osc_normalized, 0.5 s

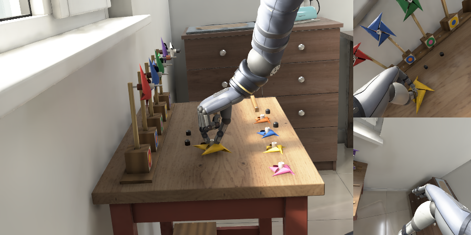R 545 -225 419, 0 0 -100, 100 0 0, 96, tips 15 -12 123, 21 106 124, 4 106 125, -13 107 122, -28 104 102. L 381 456 38, 7 7 -99, -83 -55 -10, 0, tips 15 -39 125, 15 -61 126, 7 -44 66, -10 -40 59, -22 -40 53. Base. Camera -214 1243 393, 64 -71 -29, -76 -65 -8

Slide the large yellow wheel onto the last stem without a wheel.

[0.000, 0.000, 0.000, 0.000, 0.000, 0.000, -1.00, 0.000, 0.000, 0.000, 0.000, 0.000, 0.000, 0.000, 0.000, 0.000, 0.000, 0.000, 0.000, 0.000, 0.000, 0.000, 0.183, -0.205, 0.300, 0.451, -0.263, -0.199, 1.00, 0.000, 0.000, 0.000, 0.000, 0.000, 0.000, 0.000, -0.004, -0.007, 0.001, -0.007, -0.006, 0.000, 0.000, 0.000, 0.000, 0.000, 0.000]
